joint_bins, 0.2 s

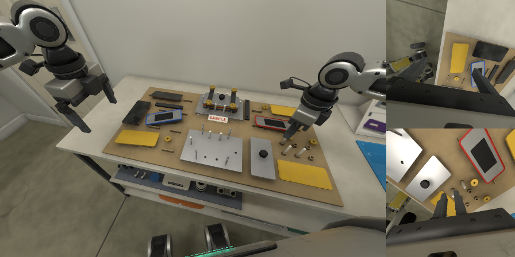R joints 73 83 -80 118 85 -85 -2, 349 -366 113, 0 0 -100, 61 -80 0, 18. L joints 87 45 -78 100 89 -100 -58, 454 197 192, 0 0 -100, 92 -39 0, 110. Torso joints 368. Base. Head -10 50. Camera 116 -13 477, 64 -11 -76, -17 -99 0

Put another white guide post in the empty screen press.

124 142 128 124 130 134 111 41 128 128 128 128 128 128 128 255 128 128 128 128 128 128
